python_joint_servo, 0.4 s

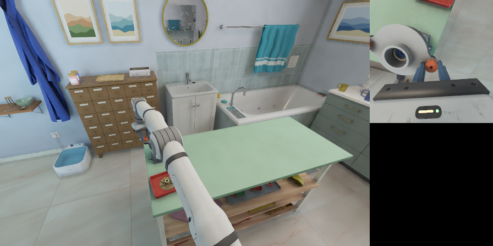R joints -16 66 33 0 81 166, 783 207 997, -1 0 -100, -49 87 0, 29. Torso joints 547. Camera 11 131 1598, 81 -17 -55, -21 -98 0
arm.servo_j([-0.280, 1.159, 0.574, -0.002, 1.414, 2.906])
arm.gripper.move(0.029)
torso.move(0.547)

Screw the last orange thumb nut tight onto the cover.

arm.servo_j([-0.280, 1.160, 0.573, -0.002, 1.415, 2.921])
arm.gripper.move(0.042)
